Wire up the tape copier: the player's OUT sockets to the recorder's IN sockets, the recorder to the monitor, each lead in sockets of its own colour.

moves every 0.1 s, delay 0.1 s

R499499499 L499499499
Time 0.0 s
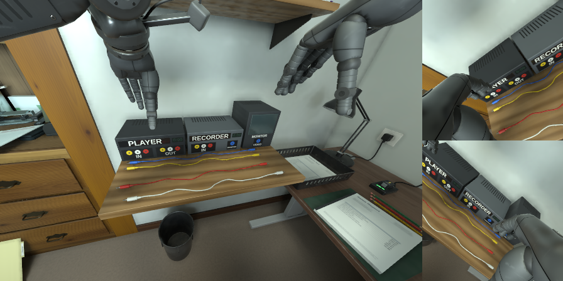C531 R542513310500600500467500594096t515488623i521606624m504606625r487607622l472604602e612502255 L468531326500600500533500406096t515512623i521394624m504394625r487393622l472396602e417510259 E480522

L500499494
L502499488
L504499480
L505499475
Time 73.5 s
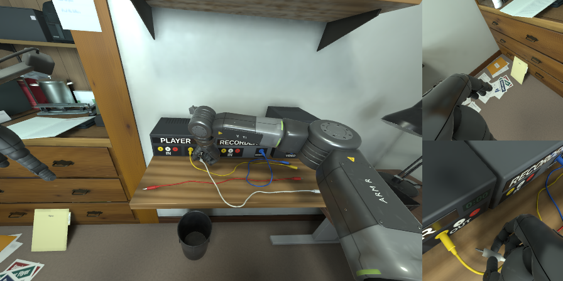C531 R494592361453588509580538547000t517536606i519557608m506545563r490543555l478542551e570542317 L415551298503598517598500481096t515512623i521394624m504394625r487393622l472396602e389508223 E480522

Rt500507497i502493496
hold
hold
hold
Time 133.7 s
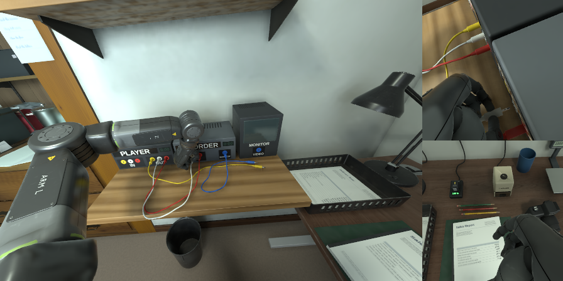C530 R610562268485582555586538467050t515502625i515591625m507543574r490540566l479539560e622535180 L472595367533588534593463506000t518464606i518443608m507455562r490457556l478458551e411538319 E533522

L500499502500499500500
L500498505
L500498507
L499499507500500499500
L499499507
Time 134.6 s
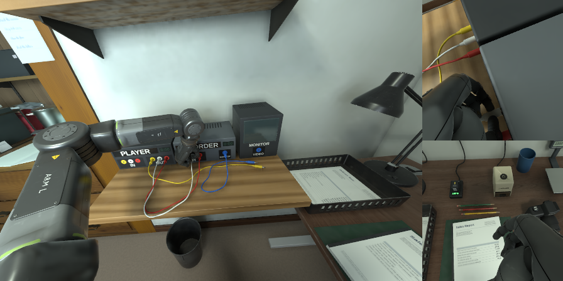C530 R610562268485582555586538467050t515502625i515591625m507543574r490540566l479539560e622535180 L473594372533588534592462507000t517464606i518443608m507455562r490457556l478458551e413538320 E533522

Lt503487494i503512493
Lt503485492i503513492
Lt501492496i501507496
Lt500501500i500501500
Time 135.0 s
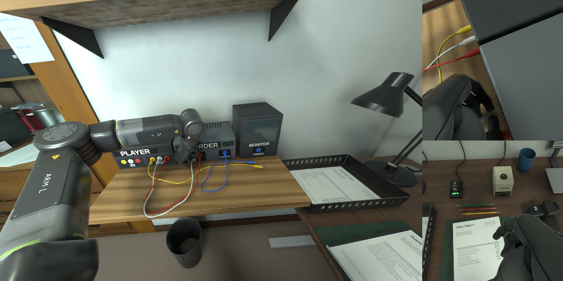C530 R610562268485582555586538467050t515502625i515591625m507543574r490540566l479539560e622535180 L473594372533588534592462507000t518464606i519444607m507455563r490457556l478458551e413538320 E533522

Li500499500
Lt500502500i500499500
Lt501502500i500498500
Lt501502500
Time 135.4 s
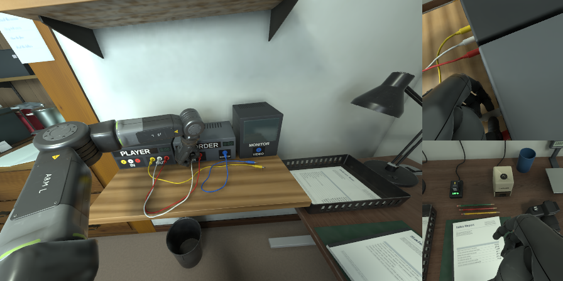C530 R610562268485582555586538467050t515502625i515591625m507543574r490540566l479539560e622535180 L472594372533588534592462507002t517466606i518442608m507455563r490457556l478458551e413538320 E533522

L500499497501500500500i500499499
L500498493503500500500i500498499m500501502r500501501l500501501
L500498490504500500500i500498500m500501505r500501502
L500499490505500500500m500502507r500500505l501502505
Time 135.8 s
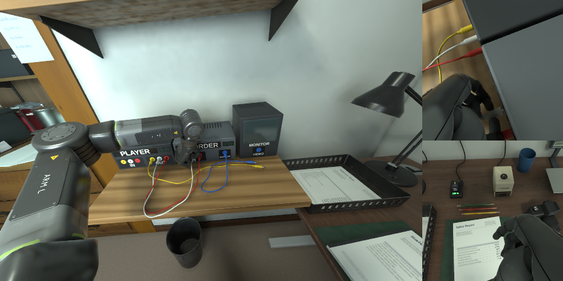C530 R610562268485582555586538467050t515502625i515591625m507543574r490540566l479539560e622535180 L473594370533587537592462506005t518468606i518439607m507456565r490458557l478459551e412538319 E533522

L500499490505500501500m500501507r500501504l501501503
L500499490505500501500m500500506r500501507l501501506
L500499492504500500500
Lr500501504l500501504
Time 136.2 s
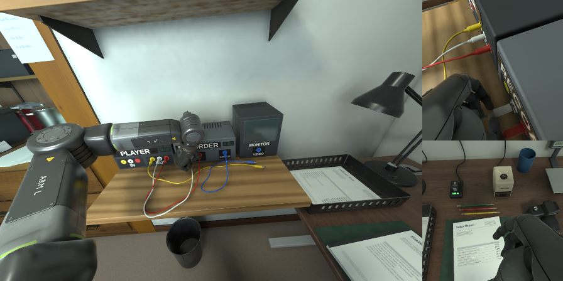C530 R610562268485582555586538467050t515502625i515591625m507543574r490540566l479539560e622535180 L473594367532584543593463503005t518468606i518439607m507457573r490459563l479460557e411539319 E533522

Lr500500502
Lr500500501
Lt499495501i500505501
hold
Li500505500
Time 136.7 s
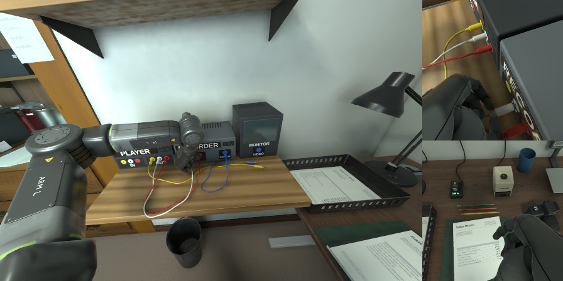C530 R610562268485582555586538467050t515502625i515591625m507543574r490540566l479539560e622535180 L473594367533584543593462503001t517465606i518441608m507457574r490460566l478461560e410539319 E533522

Li501506500
Li501506499
Lt501500498i501503498
Lt501490494i502511493m500500498r500500498l501499498
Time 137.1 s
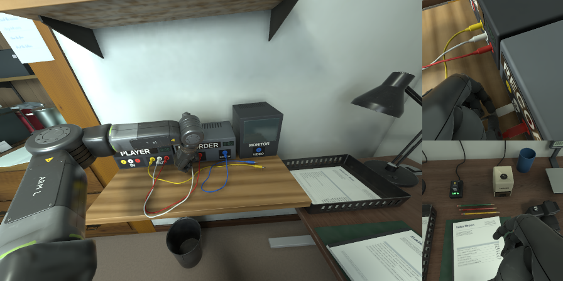C530 R610562268485582555586538467050t515502625i515591625m507543574r490540566l479539560e622535180 L473594367533584543593462503000t517464607i519445609m507457574r490460566l478461560e410539319 E533522

Lt503482489i504517488m500500497r500500497
L500499502t503481488i504519486m500500497l501500497
L499499507m500500497r500500497l500500498
L499500512t502484490i504516489m500500497r500500497l500500498e504496501
